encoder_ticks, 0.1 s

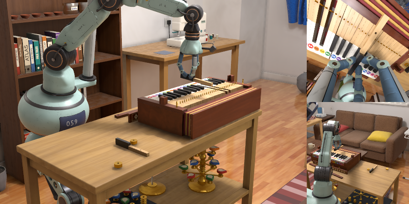R joints -30 30 67 -4 76 120, 492 280 194, -5 -1 -100, 1 -100 1, 15, tips 0 -13 147, 13 10 147, -13 10 146. Torso joints 162. Base. Camera 1543 -1056 602, -66 69 -30, 73 69 -1
1711,2394,2807,1997,2914,3412,15,0,-13,147,13,10,147,-13,10,146,162,0,0,2048

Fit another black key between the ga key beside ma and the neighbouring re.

1651,2458,2697,1997,2967,3472,0,0,5,137,7,-3,141,-7,-2,141,162,0,0,2048
